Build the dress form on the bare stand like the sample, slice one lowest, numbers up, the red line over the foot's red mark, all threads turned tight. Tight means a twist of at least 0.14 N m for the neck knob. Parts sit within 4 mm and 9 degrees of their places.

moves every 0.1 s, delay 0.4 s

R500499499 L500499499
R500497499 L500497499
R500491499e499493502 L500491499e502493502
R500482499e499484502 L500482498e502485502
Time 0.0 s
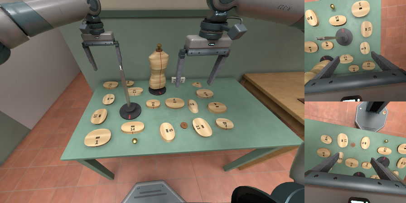C545 R542567339500600500400500492128e622513314 L439574385500600500400500491128e389520317

R499473498e499475502 L500473498e502476502
R499467498e498471501 L500467498e503471501
R499464498e498470501 L499465499e504470501
R500467499e498471501 L500467499e504472502
R500470499e498473502 L500469499e503473502
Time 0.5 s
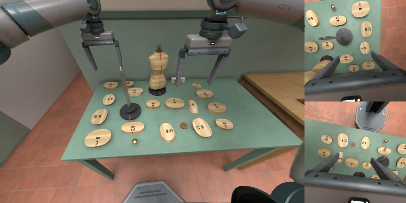C545 R542566339500600500400500492128e622512314 L439573385500600500400500491128e389519317

R500471499e499473502 L500470499e502473502
R500471499e499473502 L500471499e502473502
R499472499e499473502 L499472499e502473502
R499477499e500475502 L499478498e501476502
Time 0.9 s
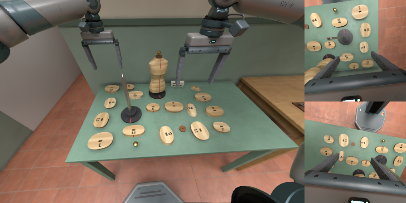C545 R542565339500600500400500492128e622513314 L439572385500600500400500491128e389519317

L499486498
R500493499
L500498499
hold
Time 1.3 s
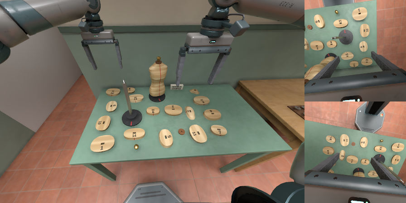C545 R542565339500600500400500492128e622513314 L439572385500600500400500491128e389519317

hold
hold
hold
hold
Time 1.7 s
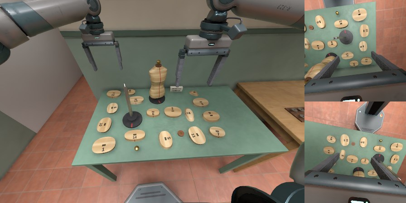C545 R542566339500600500400500492128e622513314 L438574385500600500400500491128e389520317

L499500499501501500500
L499502501502503501500
L499506502503505502500
L499510504505508503500
L499514507507510504500
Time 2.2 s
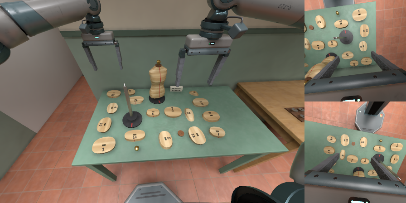C545 R542566339500600500400500492128e622513314 L439573385500600500400500492128e389520317

L500517509508514505500
L501519511510517506500
L502521512512520507500e493516502
L505522513514523507500e491520502
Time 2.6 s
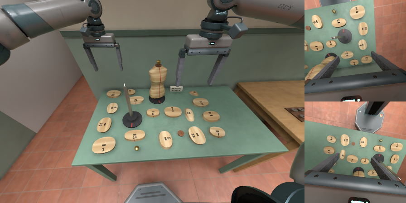C545 R542566339500600500400500492128e622513314 L438576386497600505400497499128e388521316

L508523514515527508500
L513522514516531509500
L517519516519533509500
L521511520522533507500e486523497
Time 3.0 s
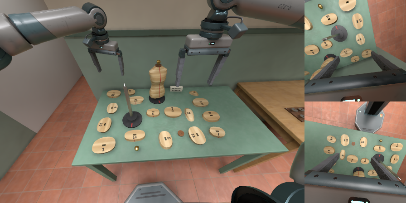C545 R542566339500600500400500492128e622513314 L439584391492598518403489519128e386525317

L524500526526532504500e482525494
L527487530529531502500e481527493
L530475531533531501500
L532464527535531500500
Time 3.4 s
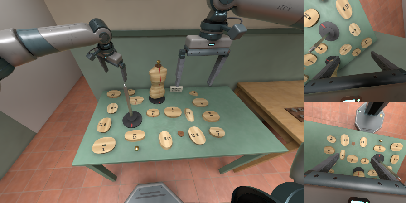C545 R542567339500600500400500492128e622513314 L444591396493591540417473548128e382531316

L532454522538531500500
L529442515540531501500
L526434506542531502500
L523428495544531504500
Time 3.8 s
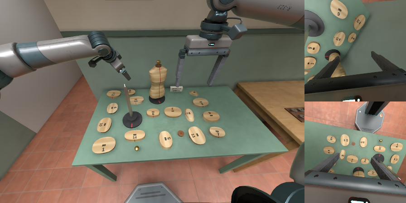C545 R542567339500600500400500492128e622513314 L454585406511572568438452561128e376539313

L521428481545531507500
L520430466546530509500
L520436452546530512500
L519445439546529515500
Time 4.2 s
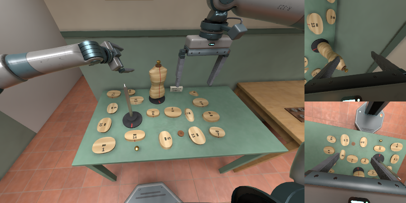C545 R542567339500600500400500492128e622513314 L462569410533542584457428554128e369544309

L518456428546528518500
L516469419545527520500
L514484414544527523500
L512499412543526525500
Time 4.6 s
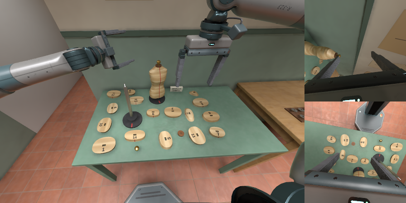C545 R542567339500600500400500492128e622513314 L469547400560505580480404521128e359551300

Re499501501 L509513412541525526500e481514468
L505526414539524527500e484514470
L500537419536522529500e484513469
L495546426533521530500e484510470
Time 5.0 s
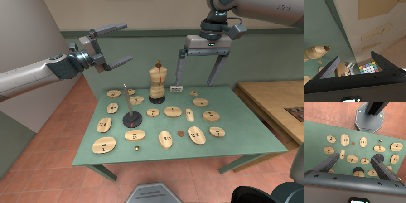C545 R542567339500600500400500492128e622513314 L474538371584487552505406468128e349557287

L490553433531519530500e487508472
L485556441528518529500e488506473
L481557449525517529500e489504475
L477556456522515528500e491502477
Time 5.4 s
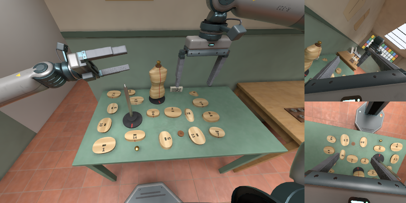C545 R542567339500600500400500492128e622514314 L475548344597499526518432429128e343561276

L474554463519514527500e493503480
L472550470517512525500e493501480
L472545475515511523500e495500484
L473540480513509521500e495499485
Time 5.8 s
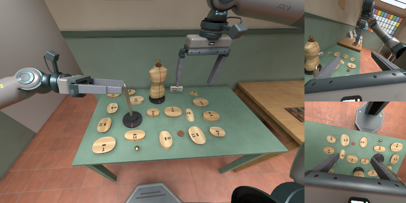C545 R542566339500600500400500492128e622513314 L470564328597521512520460410128e340562269

L476533484510508518500e497501490
L479527487508506516500
L482521490506505513500
L486515493504503510500
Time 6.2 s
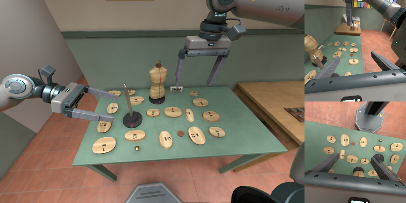C545 R542567339500600500400500492128e622514314 L460582318588548506515487402128e337563260

L491509495502502506500
L496504497501501503500
hold
hold
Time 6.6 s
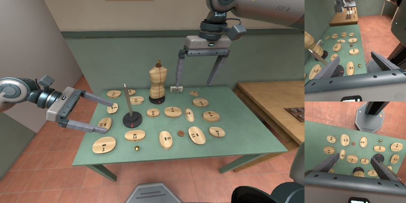C545 R542567339500600500400500492128e622514314 L454590314580560506510497401128e336562256

hold
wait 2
L502499498
hold
hold
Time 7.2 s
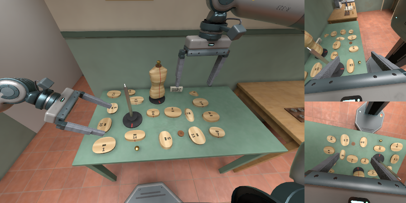C545 R542567339500600500400500492128e622513314 L452592314578562506509498400128e335562256

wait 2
B499497503
B497487511
L501498498 B494473523
B491459535
B489449545
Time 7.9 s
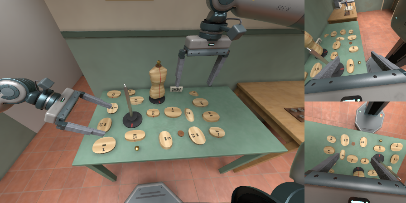C545 R542567339500600500400500492128e622513314 L453592314578562506509498400128e336562256

B488441551
B487437555
B487438555
B489442552
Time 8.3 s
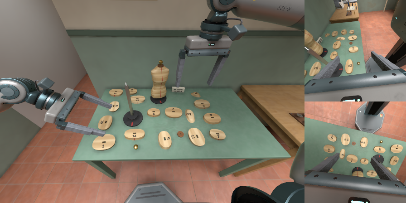C545 R543567339500600500400500492128e625514313 L454592313578562506509497400128e337562256

B490450545
B492460535
L499500500 B494473523
B497487511
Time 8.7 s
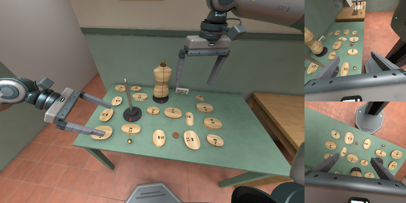C545 R542567339500600500400500492128e622514314 L453591314578562506509498400128e335562256

hold
hold
hold
hold
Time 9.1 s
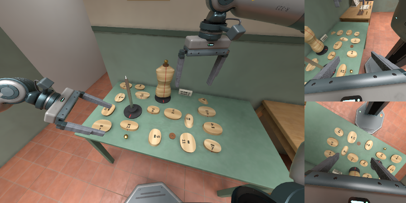C545 R542567340499600500400499492128e621514315 L452591314578562506509498400128e334562256

hold
hold
hold
hold
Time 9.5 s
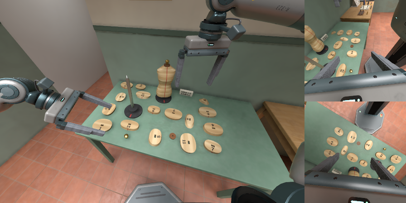C545 R542567339500600500400500492128e623513314 L453592314578562506509498400128e336562256

R506506502500501500500 L495505503
R514514506499503500500 L490513509500501501500
R526527513496511500500 L481526518500502503500
R535538519493520501500 L473537526500504505500
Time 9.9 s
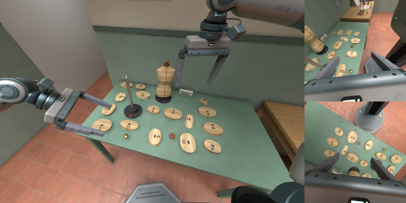C545 R542567339500600500400500492128e622513314 L453591314578562506509498400128e335562256

R542547523491528502500 L465547532500506507500
R545551524489534503500e527535488 L461552536500507508500
R545552524489536504500e526533486 L459554537501508509500
R545551524489538505491 L458554537501508510490
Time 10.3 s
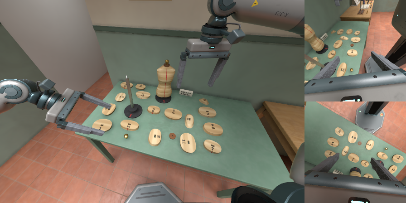C545 R547572342500600497400500498128e627519314 L449596318577563505508498400128e336564257

R544551525490538506500 L457555536502508511500
R544551526490538508500 L457556537502508511500
R543551527492538509500 L458557537502508511500e515515530
R543551528493538510500 L459557536502508510500
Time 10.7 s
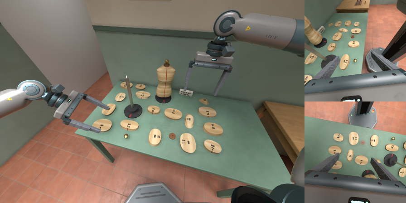C545 R561589350493599486406498535125e635530309 L436613329572569498500498400128e338570262

R542551529494538510500 L462556534502507509500
R542551529495538511500 L466553530502505507500
R542551530496538512500e514526482 L476545521501503505500
R542551531498538512500 L487535512
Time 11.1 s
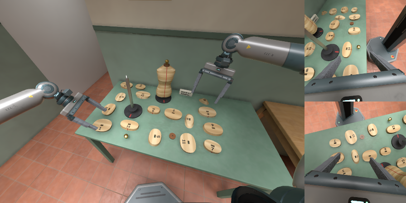C545 R573603358479596481426497567119e641539304 L424629340565576494491499400118e341574268

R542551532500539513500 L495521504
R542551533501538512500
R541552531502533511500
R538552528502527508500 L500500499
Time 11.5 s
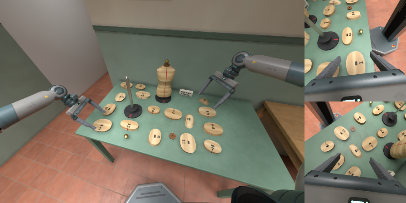C545 R589623368458590489467496594119e648551296 L412649351558581490484499401118e347581277

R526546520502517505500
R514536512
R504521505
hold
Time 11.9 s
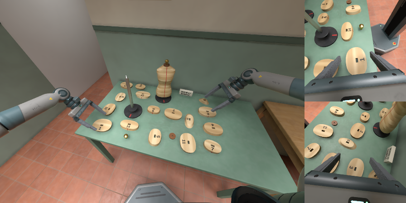C545 R602640379445583508508495600119e650560292 L411652352557581490484500401118e347582278

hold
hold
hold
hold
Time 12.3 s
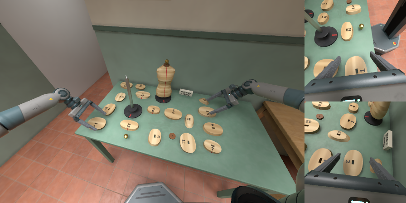C545 R608651383444581515519495598119e649564293 L411653351557581490484500401118e347582277

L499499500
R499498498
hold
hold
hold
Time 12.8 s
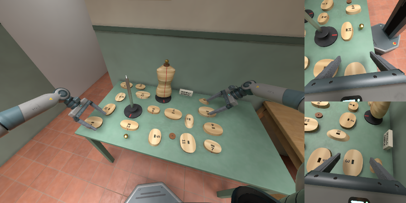C545 R608652383444581516519494598119e649565293 L411653351557581490484500401118e347582278

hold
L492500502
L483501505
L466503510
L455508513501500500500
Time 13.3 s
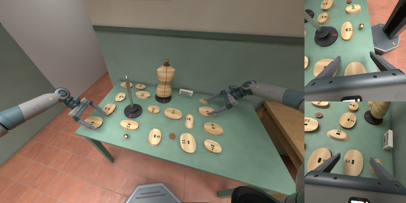C545 R608652383444581516519494598119e649565293 L411653352557581490484500401118e347582278

L455519513
L464529510
L478533506
L490529502
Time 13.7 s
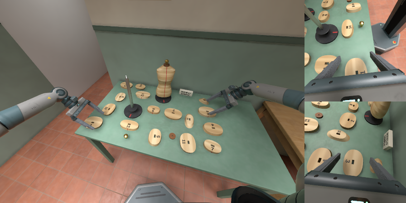C545 R608652383444581516519494598119e649565293 L402654355558581491484500401118e348582279

L496519500
L499509499500500501477
hold
hold
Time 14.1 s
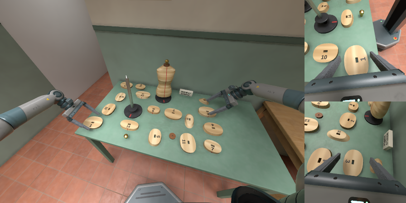C545 R608652383444581516519494598119e649565293 L394662357558581491484500401118e350585280

hold
L500498499
L500491499500500500495
L501479499
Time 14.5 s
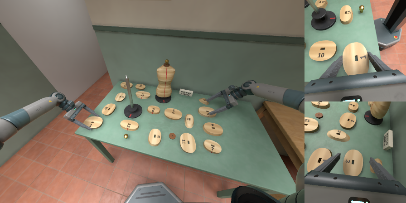C545 R608652383444581516519494598119e649565293 L393666358557581491484500401098e352587282

L504461501e494481500
L509445503
L516433507500501500500
L524429509500502499500
L530428512
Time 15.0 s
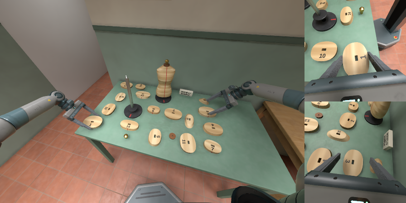C545 R608652383444581516519494598119e649565293 L393661358557582491484500401098e350585281

L534429513500503499500
L536429514
L538430515500503500500
L539431515e517472531
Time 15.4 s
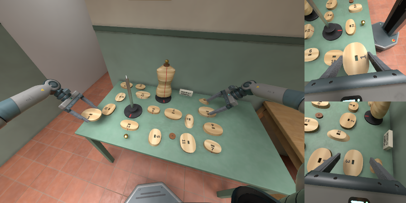C545 R608652383444581516519494598119e649565293 L400639361557582490483500401098e349576283

L540432516500503500500
L540433516
L540433516500503499500
L542435517
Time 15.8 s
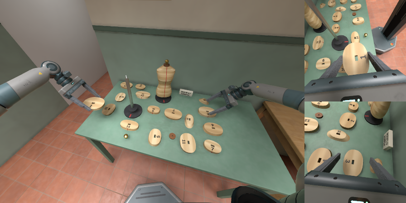C545 R608652383444581516519494598119e649565293 L412616366557582489480500402098e353568291

L545436518500503499500
L548440520
L552445521500503500500
L557457523
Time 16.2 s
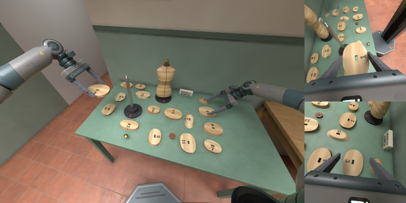C545 R608652383444581516519494598119e649565293 L423597371557581487478500403098e358561298

L562470525501502500500
L561489525501502500500e552486532
R499498499 L555504523
L538515516
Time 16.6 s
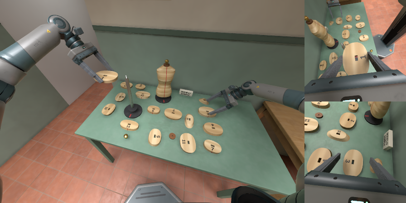C545 R608652383444581516519494598119e649565293 L442576379556581485474500403098e374549313

L521519509
L507515503
L501508500
hold
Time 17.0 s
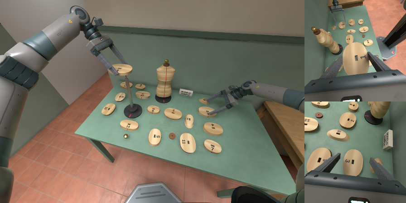C545 R608652383444581516519494598119e649564292 L460575386556581484472500404098e389545322

L499500498
hold
hold
hold
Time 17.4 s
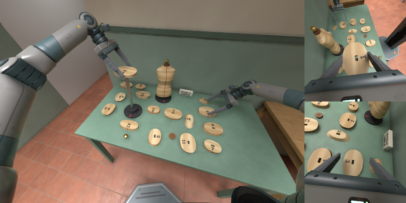C545 R608651383444581516519494598119e649564292 L463579387556581484473500404098e390547323

hold
hold
L498499498
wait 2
L499501497
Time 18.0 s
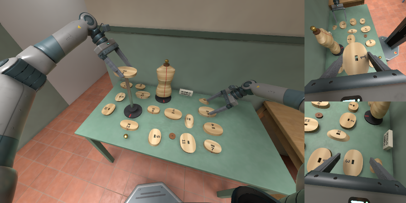C545 R608651383444581516519494598119e649564292 L462579387556581484473500404098e390548323

L499505496
L499511496
L499517497
L499521498
L499525499
L499536499
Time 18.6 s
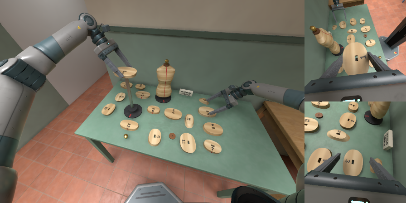C545 R608651383444581516519494598119e649564292 L462580387556581484473500404098e389548323

L500548499
L499563498
L499571498
L498576498
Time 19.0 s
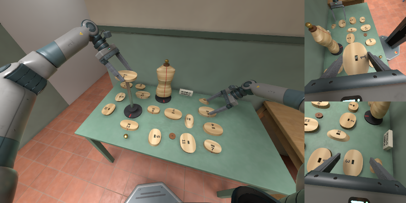C545 R608651383444581516519494598119e649564293 L462588387556581484473500404098e388553322

L499578498
L499578499
L499578499
L499575499
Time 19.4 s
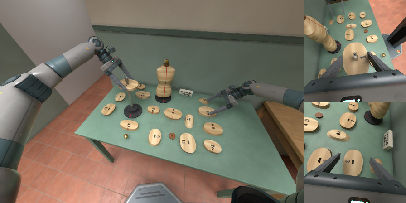C545 R608651383444581516519494598119e649564292 L462608387556581484473500404098e387566321

L499571498500500500500
L499557498
L499542498
L499523498
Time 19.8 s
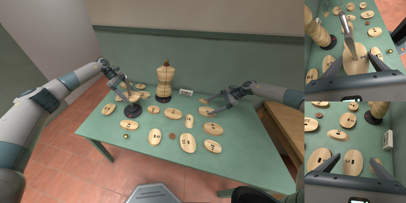C545 R608651383444581516519494598119e649564293 L462634387556581484472500404098e389579320

L499510498500500501525
hold
hold
hold
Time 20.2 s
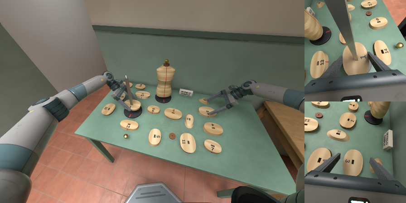C545 R608651383444581516519494598119e649564292 L462652387556581484473500404098e392587319

L498497500
L494491501
L488480502
L485461502e492478503
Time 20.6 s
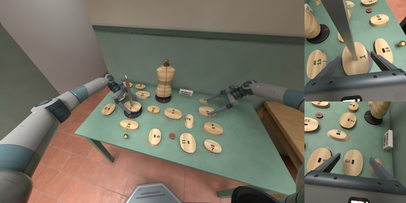C545 R608651383444581516519494598119e649564293 L462654387556581484472500404123e393587319

L487444501e489470503
L496429498e489464504
L505421495500501499500e492462505
L513418492
